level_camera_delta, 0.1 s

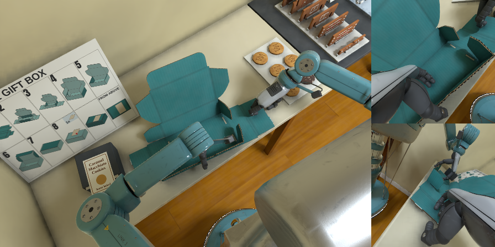R 203 900 443, -11 99 -5, -90 -12 -41, 21, tips 17 22 106, 17 73 108, 6 44 74. L -12 868 277, 16 93 -34, 38 -37 -85, 67, tips 15 -6 124, 22 -88 125, 4 -88 126. Base. Camera 900, -6 91 41, 100 6 0

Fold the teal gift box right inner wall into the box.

R500501501500500500499t500500500m500500499 L499512499496500499515t500500500i500478496m500491501 B500500500
